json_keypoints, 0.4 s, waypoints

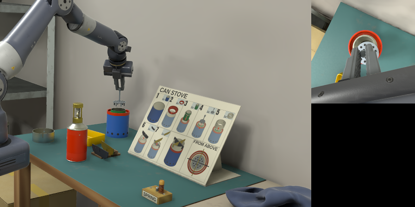R 737 -13 212, 47 20 -86, 41 -91 1, 12. Camera -856 -1119 558, 84 49 -21, 52 -85 6
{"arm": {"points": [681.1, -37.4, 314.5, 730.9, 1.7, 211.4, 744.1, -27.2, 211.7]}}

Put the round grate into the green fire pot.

{"arm": {"points": [694.1, -25.4, 300.1, 746.3, 8.4, 197.0, 754.7, -9.9, 197.2]}}
